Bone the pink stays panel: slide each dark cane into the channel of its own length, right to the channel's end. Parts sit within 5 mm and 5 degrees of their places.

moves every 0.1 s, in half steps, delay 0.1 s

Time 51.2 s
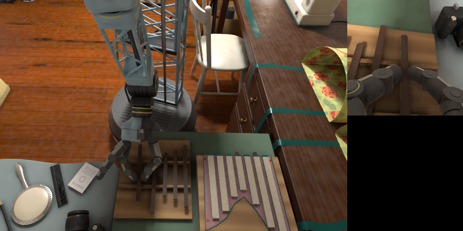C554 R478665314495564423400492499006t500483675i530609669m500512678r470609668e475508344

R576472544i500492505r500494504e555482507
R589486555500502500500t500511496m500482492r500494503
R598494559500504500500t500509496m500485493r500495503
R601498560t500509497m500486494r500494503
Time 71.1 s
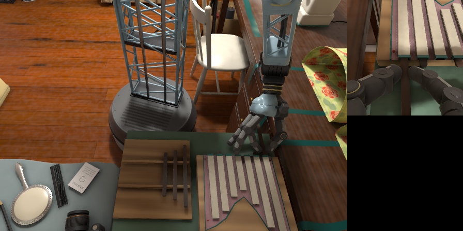C554 R580667337490567426400495509006t500483676i530595676m500513679r470603673e537519365

Rt500499500i500501500m500501500r500501500
Ri500501500r500499501
Rt500499500m500501500
hold
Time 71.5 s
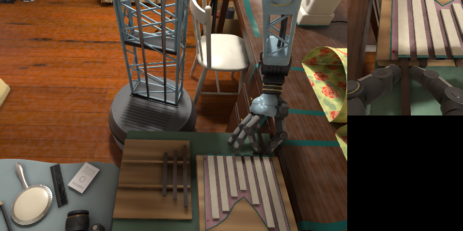C554 R580667337490567426400495509010t500482676i530596676m500515679r470604673e537519365

Rt500497500i500503498m500503500r500502499
Rt500493499i500512494m500507499r500508494
Rt500495499i500517491m500505499r500514490
Rt500497500i500516490r500510492
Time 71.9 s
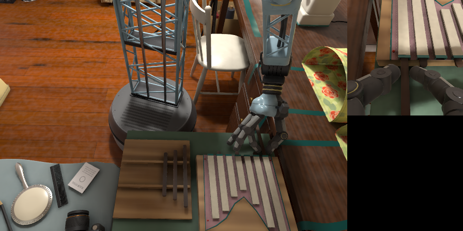C554 R580667337490567426400495509015t500479676i530599674m500518679r470606671e537519365

R499500502t500500501i500515489r500509493
R500496516500498502500t500501500i500513490r500512490
R500494535t500501500i500510492
R501494557501498504500r500512490
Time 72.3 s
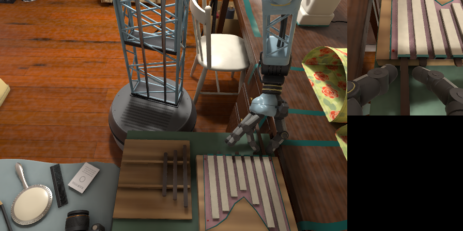C554 R579667337490567426400495509021t500476676i530616663m500521678r470612668e537519365

R501498576499498506500i500502498r500507494
R503500592500496508500
R504502604500496510500r500505496
R501504609501496512500
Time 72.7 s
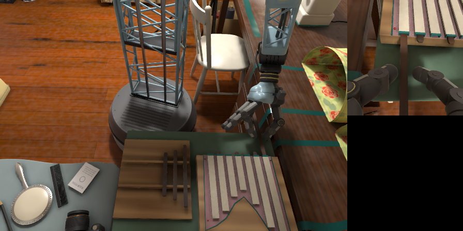C554 R580667352490567426401491506020t500477676i530624657m500521678r470621660e543519369

R501506609499496513500r500503497
R501506609500496510500
R502504606500496508500
R496504597499498506500
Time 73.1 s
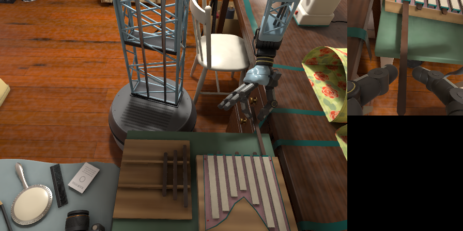C554 R580668374487566426401484503020t500477676i530624657m500521678r470624657e552523377

R489508583
R480510554
R472510527
R475506508
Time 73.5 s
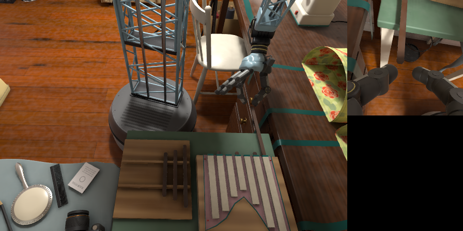C554 R579669390486565426402481502020t500477676i530624657m500521678r470625657e558528384

R488502501
hold
R500500500
hold
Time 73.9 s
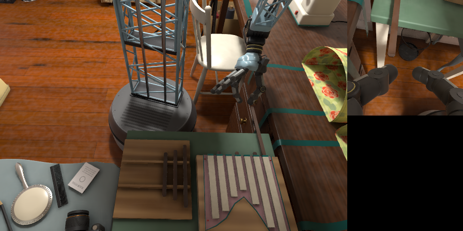C554 R575670391486565426402481502020t500477676i530624657m500521678r470625657e558529383

R501500496
R503500485
R502498475
R500494467
R499492461
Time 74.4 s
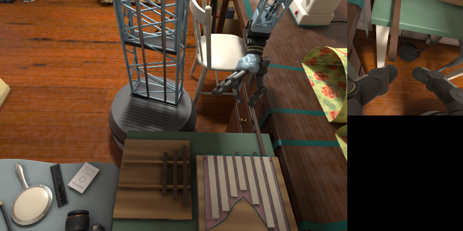C554 R576670389486565426402481502020t500477676i530624657m500521678r470625657e557528382

R496490449
R497492433
R497492417
R497496408
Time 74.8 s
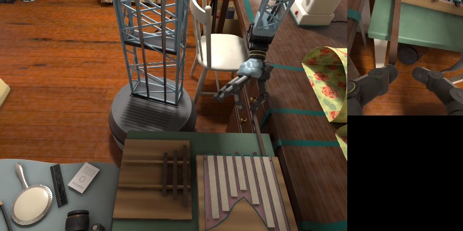C554 R575668379486565426402481502020t500477676i530624657m500521678r470625657e553524378

R497496402
R497496402
R498496406
R498498414
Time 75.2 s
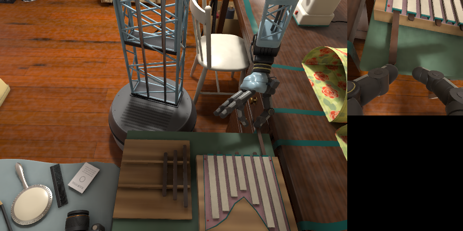C554 R575667362485565426402481502020t500477676i530624657m500521678r470625657e546520372

R499498424
R499498434
R498498447
R498498457
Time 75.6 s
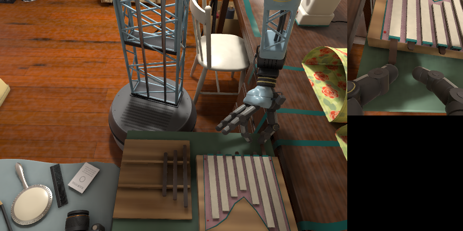C554 R575667344485565426402481502020t500477676i530624657m500521678r470625657e541518367

R499498469
R499498480
hold
R499500496
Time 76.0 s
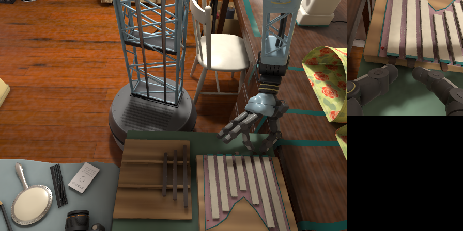C554 R575667337486566426402481502020t500478676i530624657m500521678r470625657e538518366

hold
hold
R501498512
R497492523t500499501
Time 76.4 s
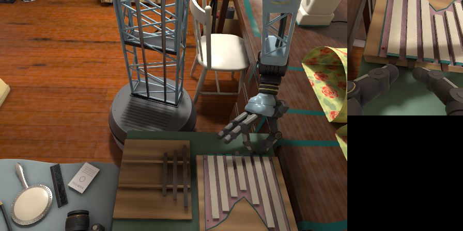C554 R575667337486566426402481502019t500478675i530624657m500521678r470625657e538518366

R489480523
R473466508
R447462492501500498500e471452482
R423466479
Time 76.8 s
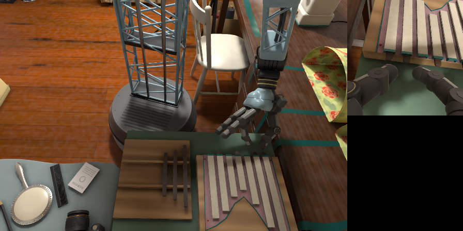C554 R572663341486565426402481502021t500477676i530624657m500521678r470625657e538514365

R402478468503500497500
R393488464503500495500
R388496461
R388498461501502496500
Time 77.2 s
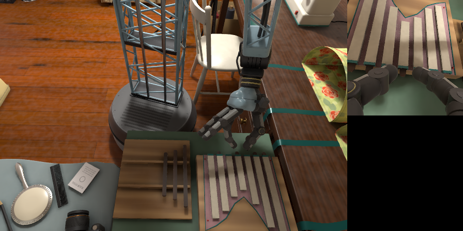C554 R555659335488567427401483501021t500477676i530624657m500521678r470625657e526505359

R388500461501502496500
R387500459503500495500
R388500459503500495500
R388498459503500495500
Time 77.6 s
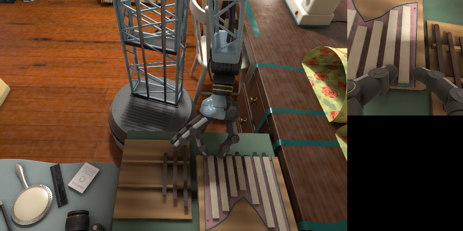C554 R535659329489568427401486502021t500477676i530624657m500521678r470625657e510502352

R388500461
R390500460501500498500
R397504465501500496500e423490485
R406504467e427492488
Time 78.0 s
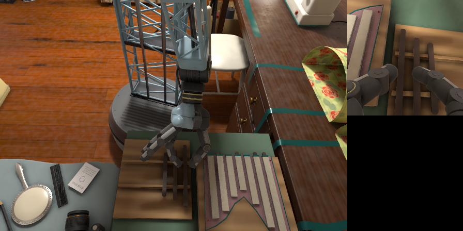C554 R513659321491570429401489501021t500477676i530624657m500521678r470625657e492499347

R427508476501500498500e445498492
R447510484e455504494
R471508492e479502497
R489502496
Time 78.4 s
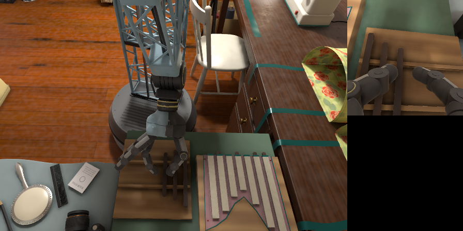C554 R496660315493570429400491501021t500477676i530624657m500521678r470625657e480498345

hold
hold
R502514500
R502528500
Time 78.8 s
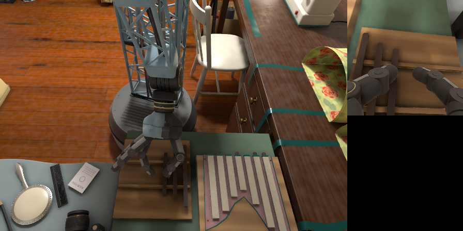C554 R493660314493570429400491501021t500477676i530624657m500521678r470625657e479499345

R500534502
R498526500
R496514501
Rt500500499
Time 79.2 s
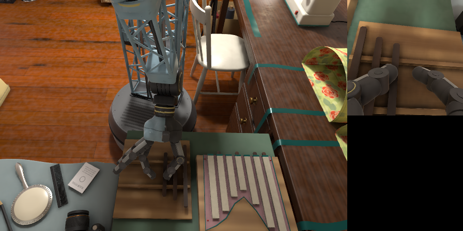C554 R493666314493570429400491501021t500477676i530624657m500521678r470625657e479504345

R488504501
R478502501
R469502501t500501500
R471502501
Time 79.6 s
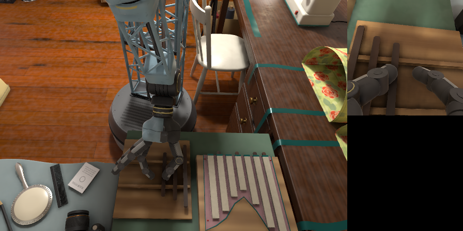C554 R492666314493570429400491501021t500476676i530624657m500521678r470625657e477505344

R484502500
hold
R504496499
R512494497
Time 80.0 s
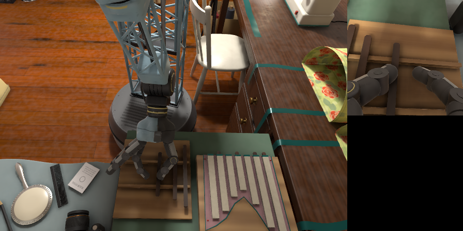C554 R489666314493570429400492501020t500477676i530624657m500521678r470625657e475504344

R519502493
R523514493
R518522496
R508522500
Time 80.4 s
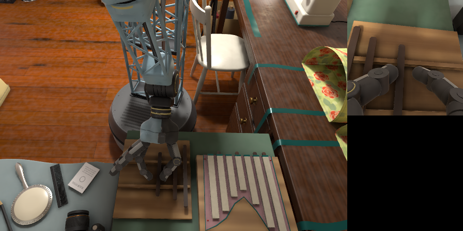C554 R492667313493570429400491501020t500478676i530624657m500521678r470625657e477505344

R500514502
hold
Rt500499500
R500502500
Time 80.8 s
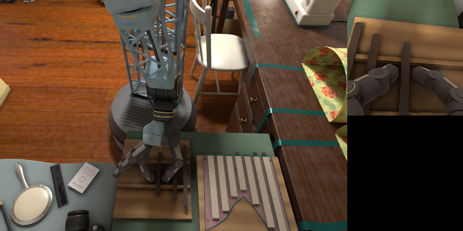C554 R493670313493570429400491501020t500478676i530624657m500521678r470625657e478508344

hold
Rt500503500m500497500
Rm500495500
Rt500503501
Rt500504500m500495500
Rt500504500m500495500
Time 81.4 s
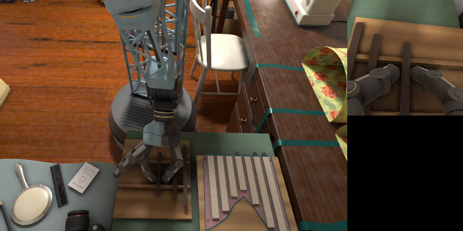C554 R493670313493570429400491501014t500480675i530624657m500517678r470625657e478508344

Rt500505500m500495500
Rt500499500m500499500
Rt500506497i500497502m500490495r500497503
Rt500513494i500493506m500479490r500493506
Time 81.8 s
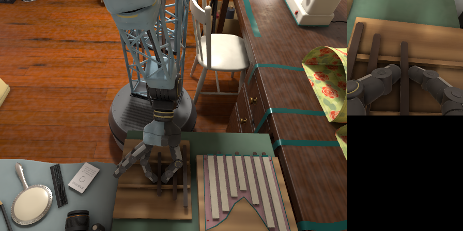C554 R493670313493570429400491501009t500482676i530624657m500514679r470625657e478508344

Rt500519492i500493506m500473486
R498494500i500492506r500492506
R498482500i500492506r500492506
R505464503t500515494i500492506m500477489r500492506e509462504
